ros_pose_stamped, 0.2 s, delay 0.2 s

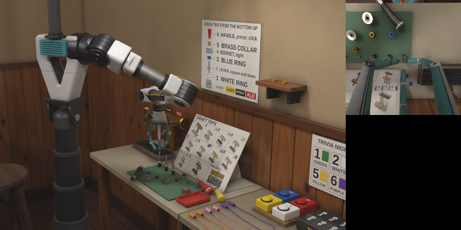R 426 -255 110, 0 0 -100, 88 47 0, 29, tips 0 -20 200, 19 11 200, -19 11 200. Base. Camera -1595 -1310 882, 87 42 -25, 43 -90 0
pose: {position: {x: 0.4258, y: -0.2552, z: 0.1097}, orientation: {x: 0.513, y: 0.859, z: 0.002, w: 0.000}}
gripper: {position: 0.0291}
thumb: {thumb_x: 0.0000, thumb_y: -0.0196, thumb_z: 0.1996}
index: {index_x: 0.0189, index_y: 0.0107, index_z: 0.1999}
middle: {middle_x: -0.0186, middle_y: 0.0110, middle_z: 0.1998}
base: {forward: 0.0000, left: 0.0000, turn_left: 0.000}

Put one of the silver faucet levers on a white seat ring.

pose: {position: {x: 0.4260, y: -0.2553, z: 0.1101}, orientation: {x: 0.513, y: 0.859, z: 0.002, w: 0.001}}
gripper: {position: 0.0265}
thumb: {thumb_x: 0.0000, thumb_y: -0.0192, thumb_z: 0.1994}
index: {index_x: 0.0172, index_y: 0.0099, index_z: 0.2000}
middle: {middle_x: -0.0171, middle_y: 0.0097, middle_z: 0.1997}
base: {forward: 0.0001, left: 0.0000, turn_left: 0.000}
